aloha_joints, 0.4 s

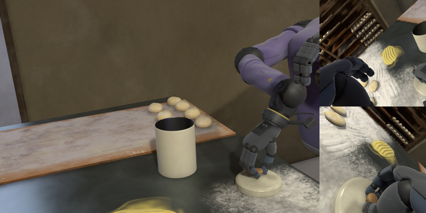R joints 96 -11 -92 71 47 -82 85, 576 130 40, 0 0 -100, 100 0 0, 10, tips 18 29 104, 26 55 105, 7 55 105. L joints 118 55 -68 117 80 -99 59, 514 247 294, 0 0 -100, -100 0 0, 83, tips 17 11 104, 26 -92 107, 7 -92 107. Torso joints 207. Camera 1060 806 482, -32 -90 -31, -93 35 -7
[2.059, 0.953, -1.194, 2.043, 1.401, -1.722, 1.036, 1.00, 0.017, 0.011, 0.104, 0.026, -0.092, 0.107, 0.007, -0.092, 0.107, 1.675, -0.187, -1.612, 1.231, 0.819, -1.437, 1.488, 0.13, 0.018, 0.029, 0.104, 0.026, 0.055, 0.105, 0.007, 0.055, 0.105, 0.207]

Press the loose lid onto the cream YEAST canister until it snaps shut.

[2.059, 0.953, -1.194, 2.044, 1.401, -1.722, 1.036, 1.00, 0.017, 0.011, 0.104, 0.026, -0.092, 0.107, 0.007, -0.092, 0.107, 1.699, -0.183, -1.587, 1.246, 0.836, -1.463, 1.476, 0.00, 0.021, 0.054, 0.092, 0.026, 0.036, 0.096, 0.007, 0.046, 0.102, 0.207]
